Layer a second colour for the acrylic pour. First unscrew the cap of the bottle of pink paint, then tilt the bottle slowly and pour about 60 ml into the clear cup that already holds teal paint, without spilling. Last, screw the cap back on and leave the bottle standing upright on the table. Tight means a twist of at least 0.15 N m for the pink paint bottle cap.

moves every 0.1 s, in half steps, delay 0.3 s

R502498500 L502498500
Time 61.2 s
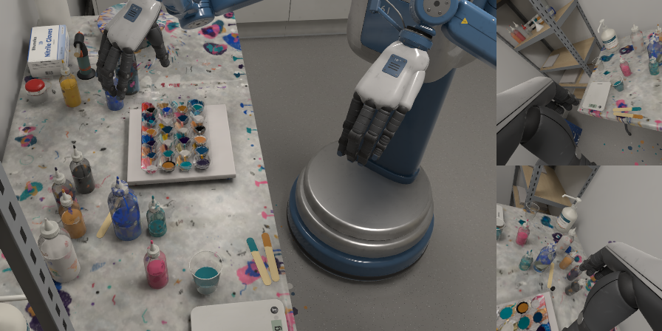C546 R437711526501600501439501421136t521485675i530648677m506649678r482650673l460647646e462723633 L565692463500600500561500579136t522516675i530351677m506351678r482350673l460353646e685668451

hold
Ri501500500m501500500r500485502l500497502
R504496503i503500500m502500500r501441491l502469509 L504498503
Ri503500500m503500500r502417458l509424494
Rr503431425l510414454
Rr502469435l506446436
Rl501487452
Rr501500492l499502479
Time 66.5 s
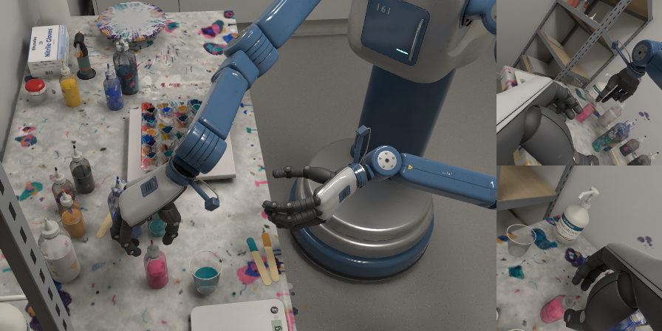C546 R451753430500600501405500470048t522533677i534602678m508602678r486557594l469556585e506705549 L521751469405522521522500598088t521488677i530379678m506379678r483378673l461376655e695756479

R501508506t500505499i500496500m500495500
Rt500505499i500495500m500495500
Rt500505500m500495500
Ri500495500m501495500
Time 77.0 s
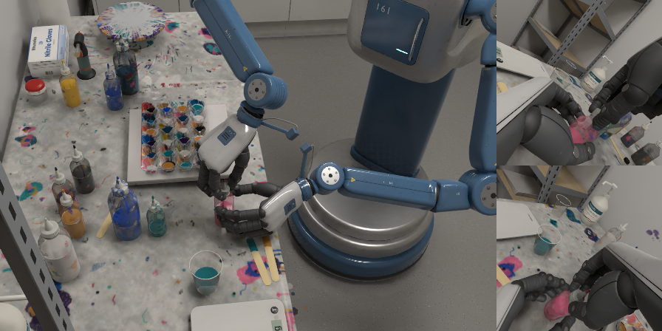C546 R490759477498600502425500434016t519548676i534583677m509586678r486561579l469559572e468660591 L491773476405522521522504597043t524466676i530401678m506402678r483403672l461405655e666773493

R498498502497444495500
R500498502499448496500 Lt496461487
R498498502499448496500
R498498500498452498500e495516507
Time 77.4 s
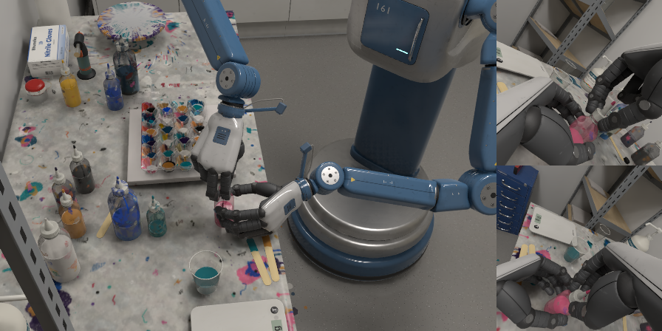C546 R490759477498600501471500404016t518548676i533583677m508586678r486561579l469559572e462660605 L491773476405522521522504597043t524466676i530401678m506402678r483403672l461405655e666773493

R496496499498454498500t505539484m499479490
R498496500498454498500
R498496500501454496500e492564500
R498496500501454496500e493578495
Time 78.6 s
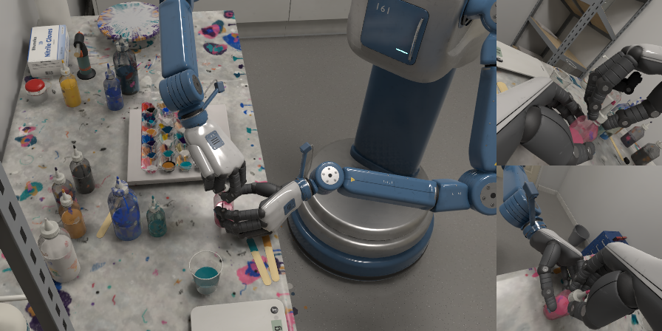C546 R489759478499600499574500433015t520548677i533584677m507585678r486561579l469559572e460682605 L491773476405522521522503597043t524466676i530401678m506402678r482402672l461405655e666773493

R504498499506400501500e582516363 Lt494462487r501506499
R505496497506394501500
R505496497506392503500e608494354
R505496497506394503500 Le498504502
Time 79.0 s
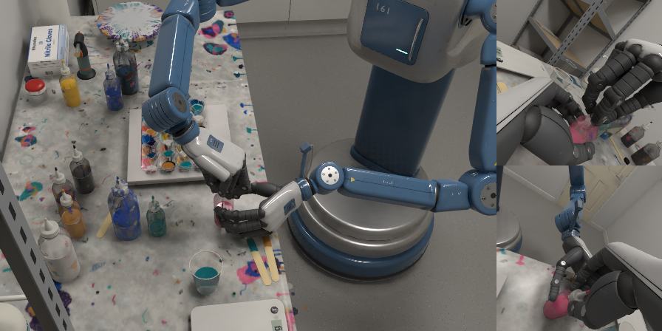C546 R489759477500600497599500488015t521548677i533584677m507585678r486561579l469559572e468687589 L491773476405522521522503598043t523466676i530401678m506401678r482402673l461405655e666773493

R504494499505398505500
R504494499505408505500e590480416
R506494501505418505500e574466435 Le497502504
R504492501503434505500e557462450
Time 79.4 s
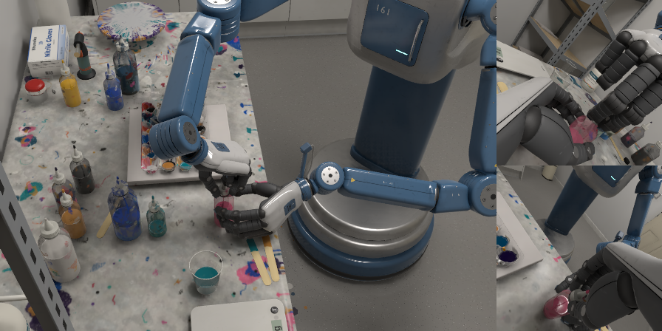C546 R489758477502600498580500559015t521548676i534585678m507586678r486561579l469559572e484686565 L491773476405522521522503598043t523466676i530401678m506401678r483402673l461405655e666773493

R504492501504450503500e543474466
R504496503504474503500e531492477
hold
hold
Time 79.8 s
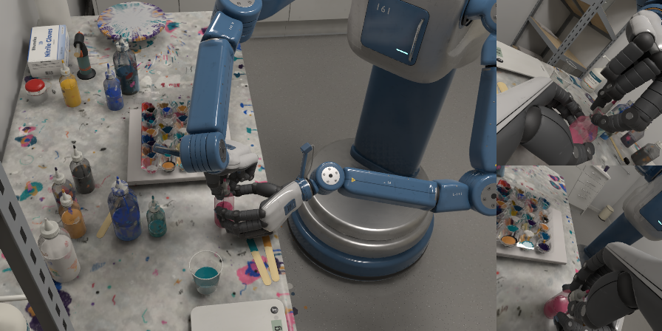C546 R489758476501600499538501593015t521548676i533584677m507586678r486561579l469559572e495679555 L491773476405522521522503597043t523466676i530401678m506401678r483402673l461405655e666773493

R503488505502500500500
R501476506
R497460518500500500500e495476503
R488452532e478466520 L502506502
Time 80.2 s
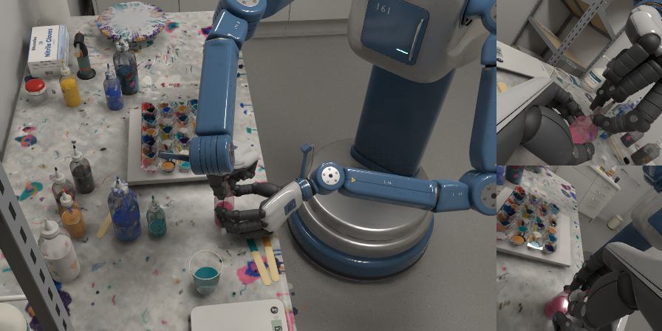C546 R489757476500600500531500595015t521548677i533584677m507586678r486561579l469559572e497677553 L491773476405522521522503597043t522466676i530401678m506401678r483402673l461405655e666773493

R477450555e455460544 L502500502
R471454568e444470556 L502490500
R471466564e454480550 L503474493494498497500
R481476545e473488532 L506456479491496496500
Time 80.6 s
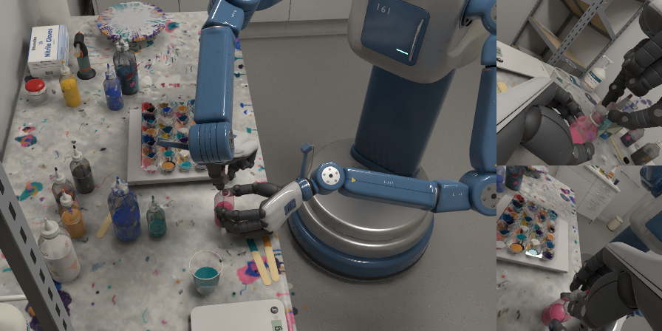C546 R488750480500600500530500595015t521548677i533584677m507585678r486561579l469559572e494671556 L491773476405522521522503597044t522466676i530401678m506401678r483402673l461405655e666773493

R491488525 L510440457483494493500
L516436440476492489500e499444441
L520432427472492486500t501460488i500521494r500508497
L522434421471490484500
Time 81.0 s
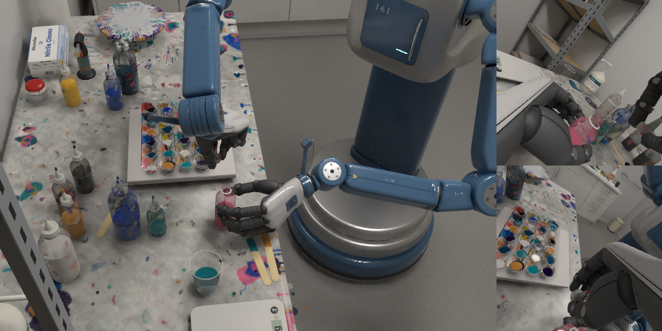C546 R483744491500600499530501595015t521548677i533584677m507585678r486561579l469559572e483664568 L492767473405525518520507598044t517467676i529403678m506401678r482400673l461405655e666770490

L520432416469490484500t507458487i499523494m500514496r500507498l500501500
L520436418467490483500r501506499l500502500e500436449
L518444420467488483500e497440455
L513456423467488483500e490450466
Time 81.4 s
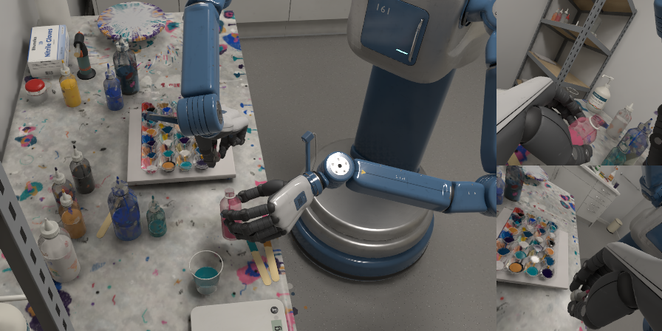C546 R483744491500600500531500595015t521548677i533584677m507585678r486561579l469559572e483664569 L495755457407537505515524596044t518467676i530403678m506401678r482400673l461405655e667758478

L504476425469488484500e484466479
L496498428469488484500e476478489
L489520433467488483500e468492498
L484532436466488485500t504457486i500525493m501514496r500505499l500501500e460502505
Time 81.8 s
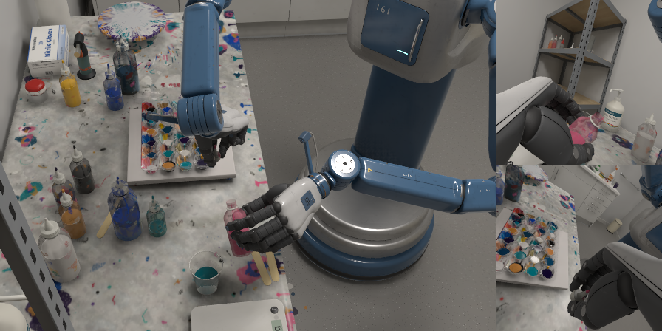C546 R483744491500600500531500595015t521548677i533584677m507585678r486561579l469559572e483664569 L499746439413547488512545589044t521467676i529402678m505402678r482402673l461407655e667746469

L481542439468488486500
L481540441469488484500
L483534452471490484500
Rt502538484i497481493 L486524465472492486500
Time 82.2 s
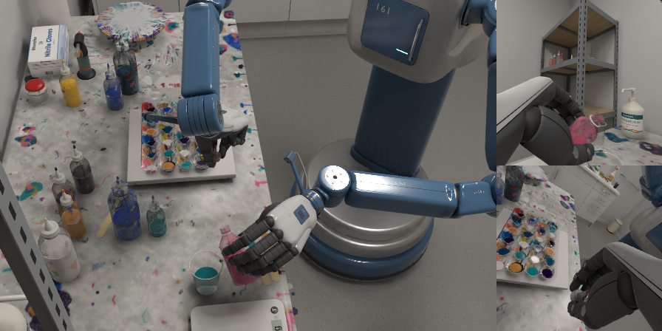C546 R483744491500600500531500595015t521548677i533584677m507585678r486561579l469559572e483664569 L497751424420552470512562577044t522467676i530403678m506402678r482402673l461407655e662743467

L489512482474496487500e469496502
L493504495476496485500e476490497
L495498505478498486500
L494496509481500484500
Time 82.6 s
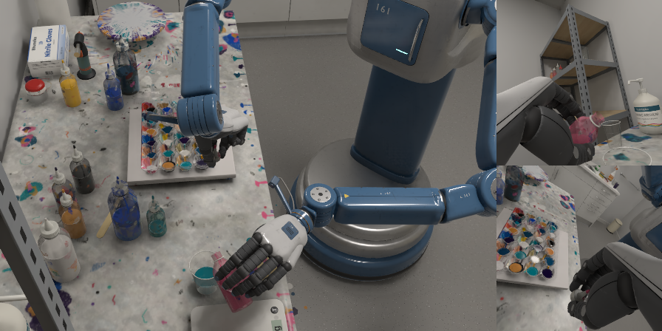C546 R483744491500600500531500595015t520548676i534584677m507586678r486561579l469559572e483664569 L494758413428553455515575564044t522467676i531403679m506402678r482403673l461408655e655744469

L494494509481500484500t503456486r500505499
L496492509480500486500
L496496509482500486500
L497494506486500489500
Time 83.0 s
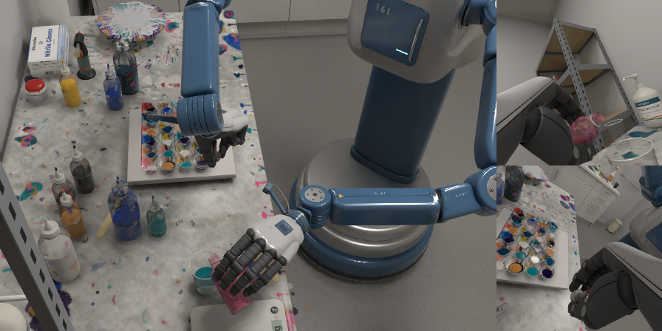C546 R483744491500600500531500595015t520548676i534583677m507586678r486561579l469559572e483664569 L493758412435553446524582552043t523467677i531403679m506403678r482403673l461408655e653742468

L497494506489500492500e489488496
L501496506493500495500
hold
L502498502498502498500
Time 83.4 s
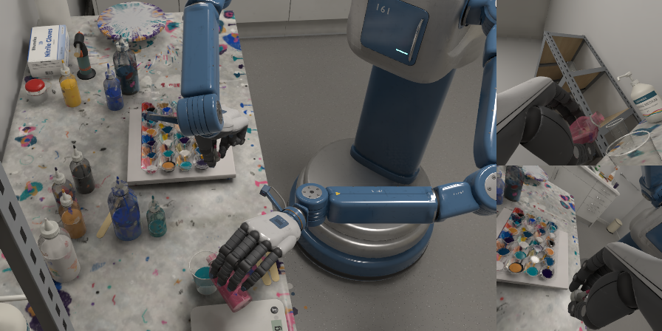C546 R483744491500600500531500595015t520548676i534583677m507586678r486561579l469559572e483664569 L492757413439552440531585542043t523467677i531403679m506403678r482403673l461408655e651741467

hold
hold
hold
hold
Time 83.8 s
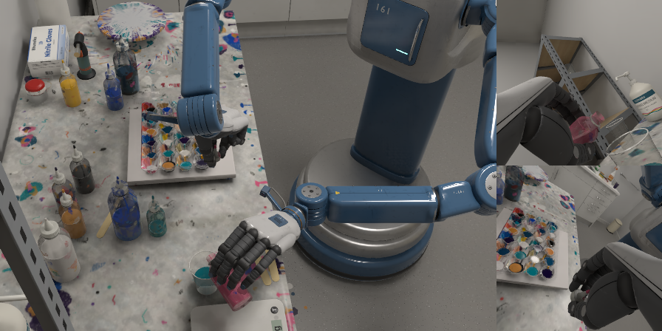C546 R483744491500600500531500595015t520548676i534583677m507586678r486561579l469559572e483664569 L492757414440551439533586540043t523467677i531403679m506403678r482403673l461408655e651739466

hold
Rm500479490 L502494502
hold
hold
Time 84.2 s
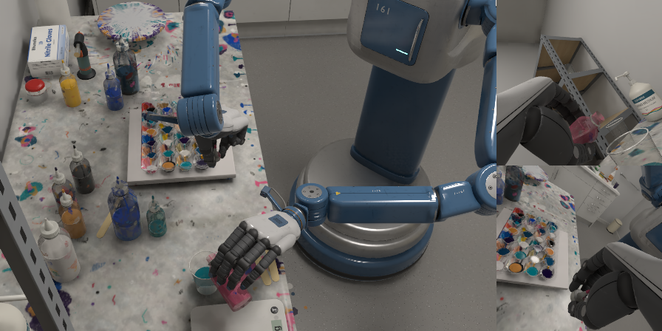C546 R483744491500600500531500595015t520548676i534583677m507586678r486561579l469559572e483664569 L492757414440552439533586540043t523467677i531403679m506403678r482403673l461408655e651739466

hold
hold
hold
hold
